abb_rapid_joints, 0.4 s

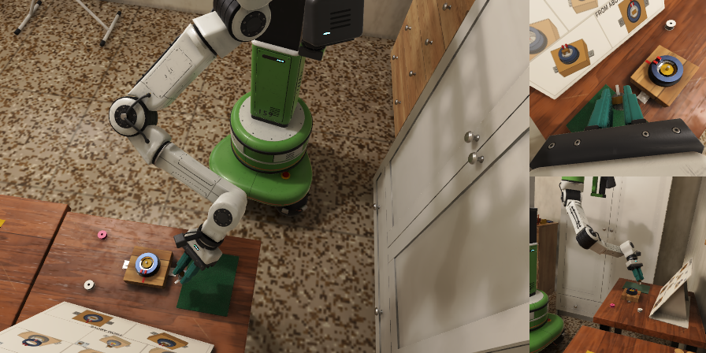R joints 44 62 -121 110 10 -91 -66, 853 29 88, 61 -34 -72, -49 -87 0, 21. Torso joints 510. Base. Camera 1076 276 1062, -51 -12 -85, -32 95 5
MoveAbsJ [44.1,61.8,-121.0,110.0,10.5,-91.2,-65.8], vmax, fine, tool0;
g_MoveTo 21.2;
Set_torso [510.0];
Set_base [0.0,0.0,0.0];

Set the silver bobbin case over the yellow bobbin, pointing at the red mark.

MoveAbsJ [61.9,75.9,-131.8,116.5,4.3,-58.0,-82.0], vmax, fine, tool0;
g_MoveTo 0.0;
